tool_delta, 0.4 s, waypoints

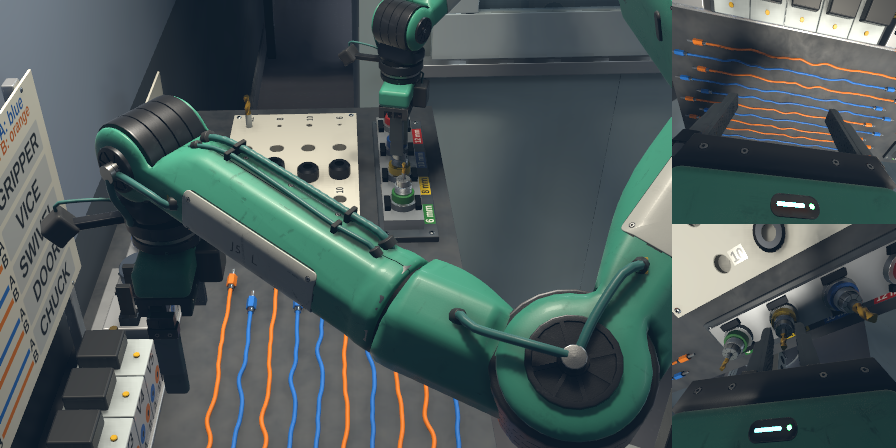R 88 717 1220, 0 100 0, 26 0 97, 27. L -157 559 595, 0 100 0, 1 0 100, 110. Base. Camera 1676, -1 59 81, 100 2 0

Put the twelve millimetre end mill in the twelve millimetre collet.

R552521472500500500500 L500500500500500500500 B500500500
